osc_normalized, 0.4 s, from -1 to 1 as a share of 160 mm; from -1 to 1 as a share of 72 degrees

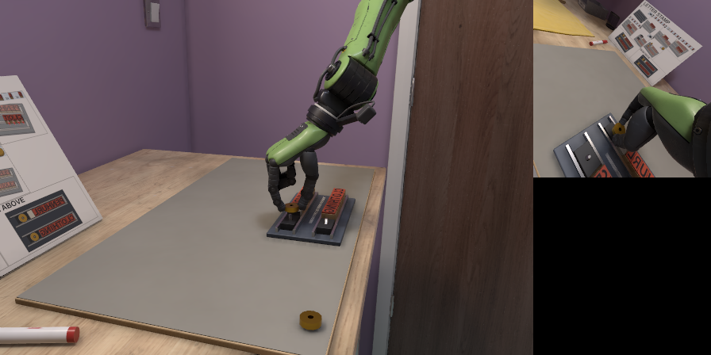R 280 -430 60, -3 0 -100, 90 -43 -3, 10, tips 16 29 124, 15 63 125, 7 45 63, -10 43 56. Base. Camera 711 135 320, -53 -79 -29, -83 56 0

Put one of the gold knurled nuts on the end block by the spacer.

[0.001, -0.007, -0.001, -0.009, -0.008, -0.070, 1.00, 0.000, 0.000, 0.000, 0.000, 0.000, 0.000, 0.000, 0.000, 0.000, 0.000, 0.000, 0.000, 0.000, 0.000, 0.000]
